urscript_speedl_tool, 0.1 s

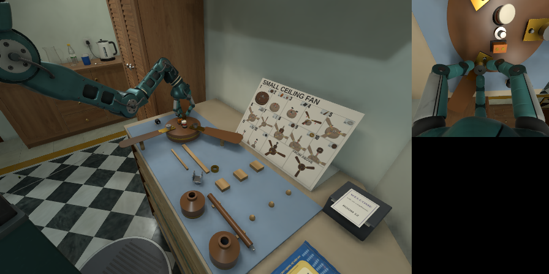R -130 476 883, -1 100 0, -100 -1 0, 28, tips 0 -23 151, 19 11 152, -19 11 151. Base. Camera 566, -1 58 81, 100 2 0

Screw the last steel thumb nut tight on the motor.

speedl(in_tool([-0.003, -0.004, -0.002, 0.01, -0.01, -1.84]), a=5)
rq_move(200)
set_thumb([0.000, -0.013, 0.003])
set_index([0.000, 0.000, 0.000])
set_middle([0.000, 0.000, 0.000])
set_base([0.000, 0.000, 0.00])
